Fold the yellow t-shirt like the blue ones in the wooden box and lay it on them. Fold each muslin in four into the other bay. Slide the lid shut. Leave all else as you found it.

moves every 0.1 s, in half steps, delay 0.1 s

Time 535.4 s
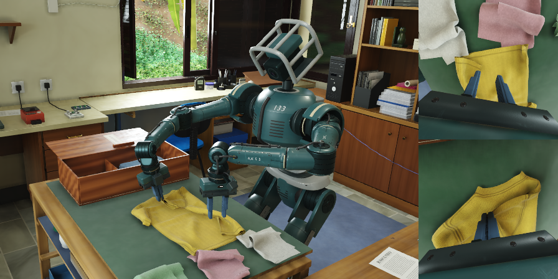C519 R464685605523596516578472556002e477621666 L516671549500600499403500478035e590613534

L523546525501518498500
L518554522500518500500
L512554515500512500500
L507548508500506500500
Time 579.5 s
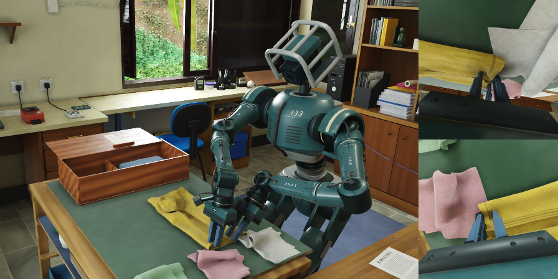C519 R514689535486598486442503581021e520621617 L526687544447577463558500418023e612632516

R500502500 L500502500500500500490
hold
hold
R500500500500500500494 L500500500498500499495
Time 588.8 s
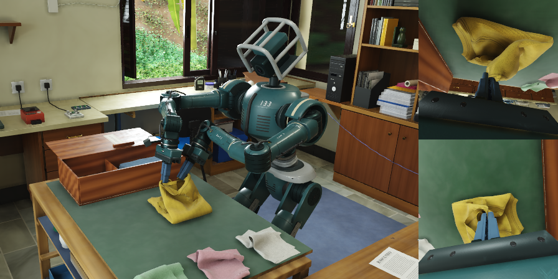C519 R467667601490598481441509580002e464610685 L480666610453577456562494422003e547627570

R478532529496498496500 L479530528495496497500
R479532528495500497500 L480532526495496497500
R481532524495500497500 L483534525495496497500
R483530521496498496500 L485528521496496498500
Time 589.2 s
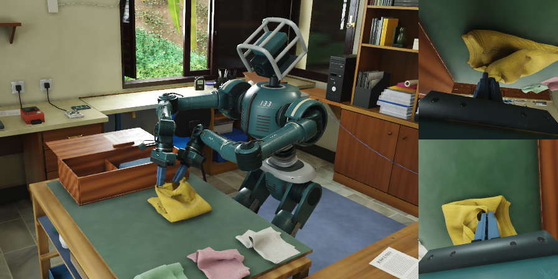C519 R462673607493597477441514579002e461614693 L475673616456576452564489424003e541629578

R487524516e495506520 L488524514497496496500
R493516510498500499500 L493518510
R497508505 L496508507
hold
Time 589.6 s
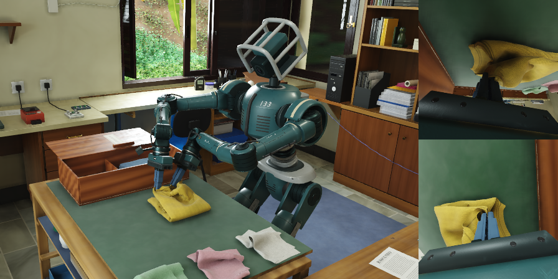C519 R460678610494597475441517579002e460617698 L473677619458576450566487426003e537632584

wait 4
R498500499
L501500498498498499500
hold
hold
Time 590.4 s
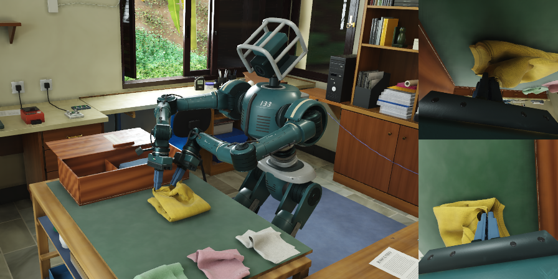C519 R460678610494597475441517579002e460617698 L473677619458576449566487426003e537632584

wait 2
R498502504 L496504503
R496508504 L495508506502500501500
R494514508 L495512511502502501500
R493516510 L495514511
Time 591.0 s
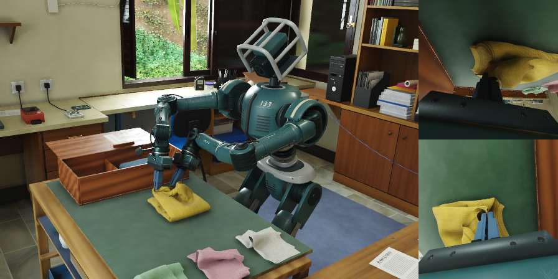C519 R459679611494597475441517579002e460617699 L472678620458576450566487426003e537633585

R492516512 L492516512
R490518511 L492516512501500503500
R493516510 L493514510
R495510506502500501500 L496510507502502501500
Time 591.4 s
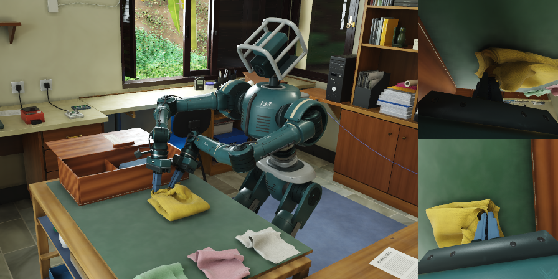C519 R458683613494597475441517579002e459619701 L471682623457575450566488425003e536634588

hold
hold
R500500500
hold
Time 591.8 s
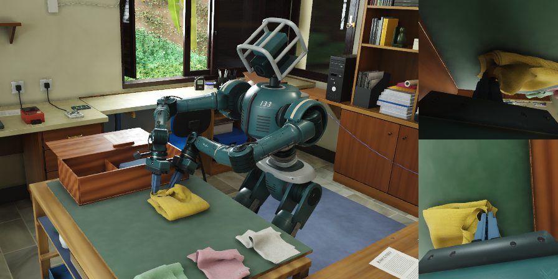C519 R457684614494597476441516579002e459619701 L471682623457576451565489425003e536635588

R500500500500500500514 L498500499500500500513
hold
L500500500
hold
hold
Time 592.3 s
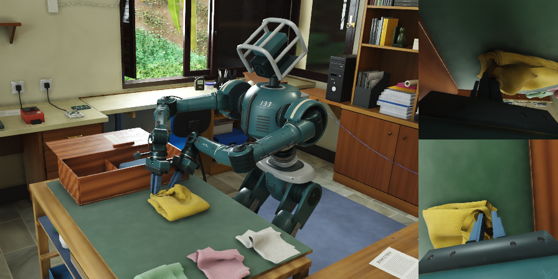C519 R457684614494597476441516579016e459619701 L470682623457576451565489425003e536635588

hold
hold
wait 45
R499494502 L500494504
R497486505502500501503 L503488508500500500503
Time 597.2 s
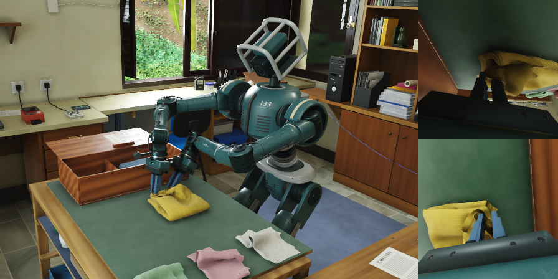C519 R457684614494597476441516579016e459619701 L470682623457576451565489425016e536635588

R496474504504500500500 L505480512e495486502
R495468502507500499503 L510476512502502501503
R496464498508500497500 L512472511505502498500
R496462498508500497503 L515470510507502495503
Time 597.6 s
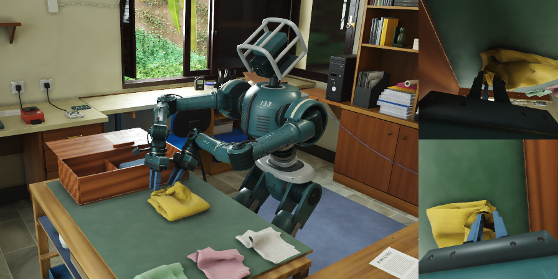C519 R456678615494598480441513579022e459616700 L472678626456576453564490424022e536632587

R495460497509502496500 L516470513508502493500
R494458495512502495503 L516470513512502490503
R495462493512500495500 L515472510515504488500
R495468493510500494500 L514478507515504488500
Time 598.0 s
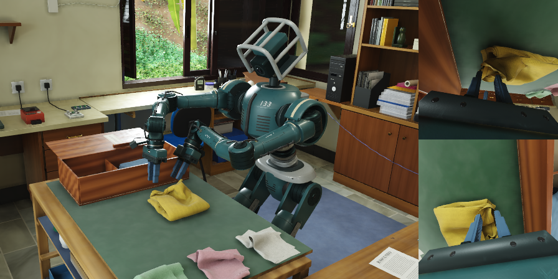C519 R455670614497599486442510581028e460612696 L475672628459581458563491422028e536631586

R494474495507500495500 L511484505512502490500e503486490
R496482496504500496500 L509488505508500493500e499480493
R498490499 L505494503504500496500
R500498500500500500503 L502500501502500496503
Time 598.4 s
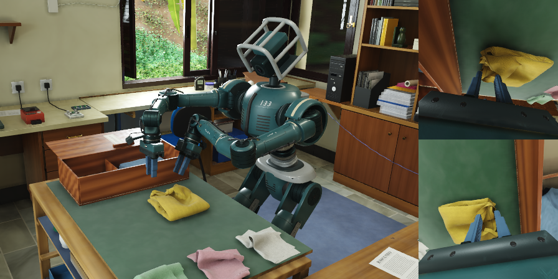C519 R454664613501600492442508581028e461609692 L478668629465587466561494421028e536628584

hold
hold
hold
hold
R505500494502500501500 L502500492499500502500
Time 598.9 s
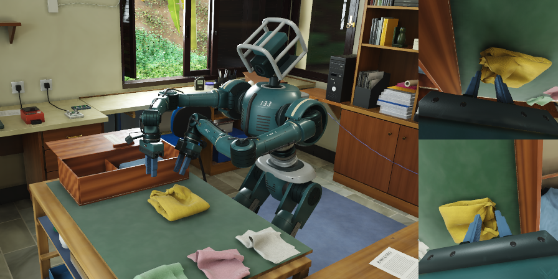C519 R454664613501600492442508581031e461609692 L478668629466588467560493421031e536628584

R513500487503500499496 L506500483498500504496
R521502477503502499500 L511500470500502504500
R527506473503502499495 L513500462499502506497
R532508471505500498500 L514500458
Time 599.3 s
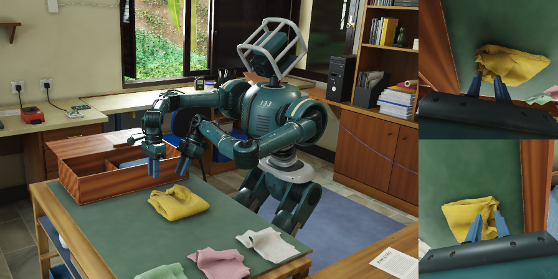C519 R458665608502600494442506581023e463610687 L480668624463587467560495420024e540628578

R533510470e518496460 L517502457497502505497
R535512466504500500500 L516502454499502506500
R535512466504500502494 L516502454500500504496
R535516466 L516504454500500504500
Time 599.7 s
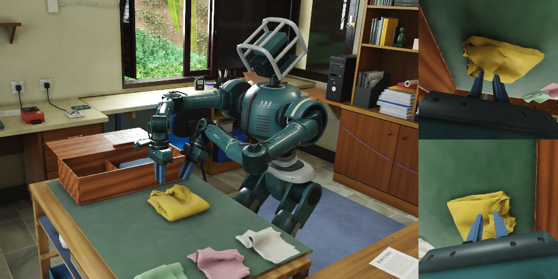C519 R465667602502600497442504582019e467609680 L483668615459585466559497420018e546629572

R535518466502500501496 L519508454500502504497e542496461
R538520465504500502500 L522516453501504503500
R539524468504500502500 L521522454503502504500
R530528475503500504500 L516528463
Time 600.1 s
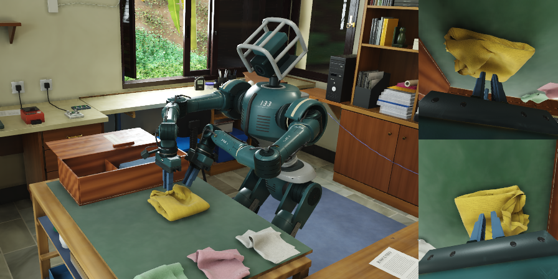C519 R474672594501600500442501582013e474612669 L487671604456584468558499419014e558629562

R518530482 L508530475501502503500
R507540495 L498538490
R497550505 L495544502500500500497
R489542512 L490538511500500500497
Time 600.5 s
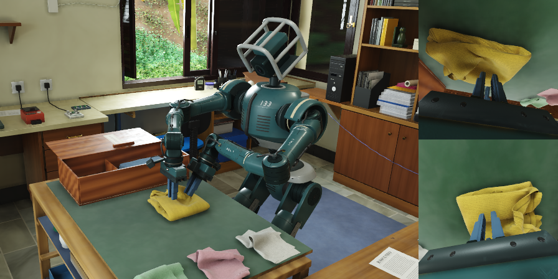C519 R476680592500600500442500582013e476617667 L488679601455584469558500418014e561633561

R486528520 L486524520500500500500
R479514528500500500497e479500528 L479512528
R472508537e474496534 L474506538
R467502544e470496541 L471504544
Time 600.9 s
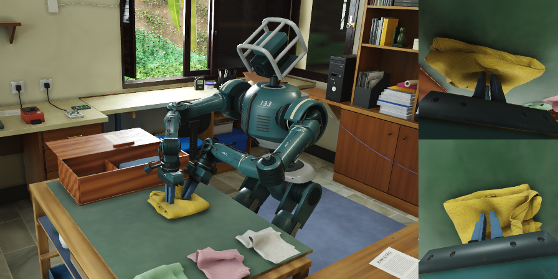C519 R472684597500600500442500582010e473618670 L484683605455584469558500418011e558636564

R466502545e471500544 L469502547
R465502543e475500541 L469502547
R467504539e478496538 L473502545
R470502537 L477500540e468498533
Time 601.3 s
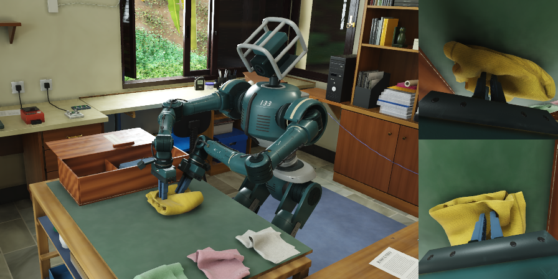C519 R464685607500600500442500582010e466617681 L477684617455584468558500418011e547637574

R473500531 L482498536
R479500523 L486500529
R485502517 L492502521
L496500512
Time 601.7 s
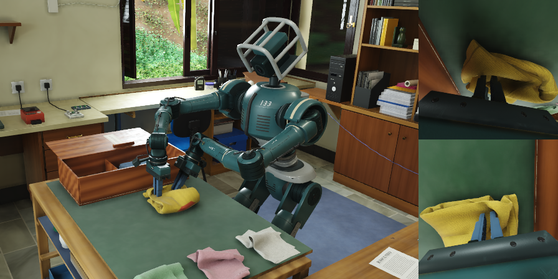C519 R460685612500600500442500582010e464617686 L474684623455584469558500418011e544637578

R498500504
hold
hold
R503500495 L503502495
R505502489 L505502489
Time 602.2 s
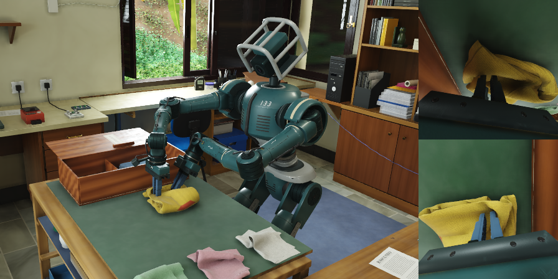C519 R459685613500600500442500582010e464617687 L474684624455584469558500418011e543637580

R510502485 L508502484
R511502483 L510502480
R513502478 L513500478
R516500477 L514500476
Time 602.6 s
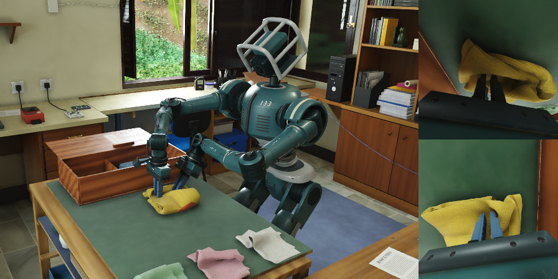C519 R461685610500600500442500582010e465618684 L476684621455584469557500418011e545637577

R516500477 L514500476
R513500479 L513500479
R511500483 L510500485
R508500488 L508500488
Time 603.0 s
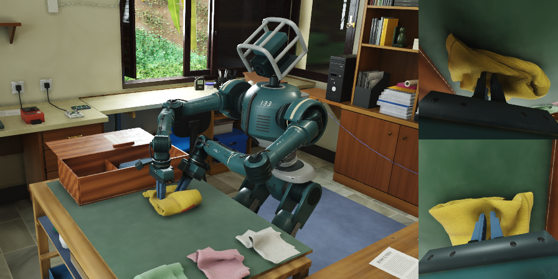C519 R465685605500600500442499582010e468618679 L479684615455584469558500418011e550637572

L505500494
hold
hold
hold
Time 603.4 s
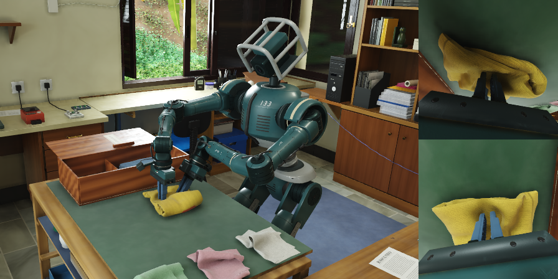C519 R465685604500600500442500582010e468618678 L480684614455584469558500418011e550637571

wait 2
R503500495 L504500497501500498500e499492497
R505500489 L506500492
R511500483 L512500486501500498500
R513500479498500499500 L517500484502500496500
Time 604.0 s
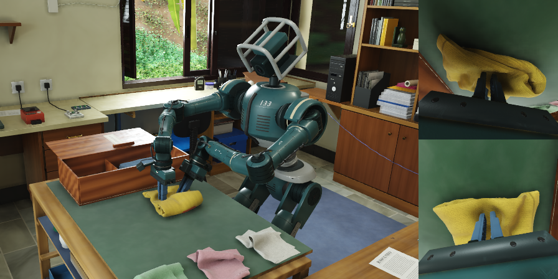C519 R466685603500600500442500582010e469618676 L481684613456584469558500418011e551636570

R514500476 L519500480502500496500
R515500474 L520500479502498496500
R516500472 L520500479502498496500
R516500472 L520500479502500496500
